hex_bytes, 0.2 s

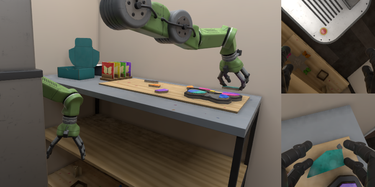R 453 132 897, 46 81 38, 64 0 -77, 53, tips 18 -35 147, 18 34 147, -18 37 147, -18 -37 147. L -307 473 773, -8 99 -12, -98 -10 -17, 126, tips 18 74 147, 18 -74 147, -18 -74 147, -18 74 147. Base. Camera 1058, 1 22 98, 100 -5 0

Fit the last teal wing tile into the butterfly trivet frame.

79D7EB7059667F761B9348008008008008008008007F27F3800800800800800800800800800000800800800800800800800800800800800800800800800
